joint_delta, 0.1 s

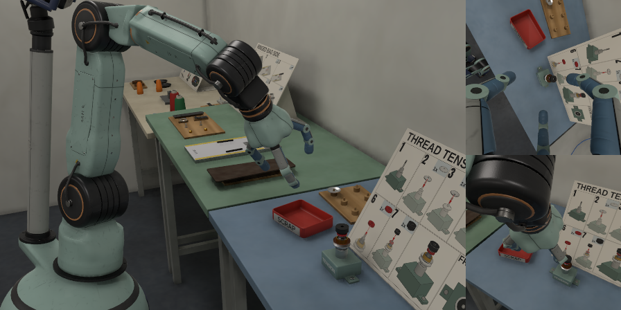R joints 76 -5 107 43 71 -20, 242 -344 250, 51 -1 -86, 32 -93 20, 90, tips 0 -58 147, 44 25 147, -44 25 147. Torso joints 154. Base. Camera -444 -1064 661, 56 74 -36, 79 -62 -5

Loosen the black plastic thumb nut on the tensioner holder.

R424504502423382620481t500508500i490494494m510494494 B500500500
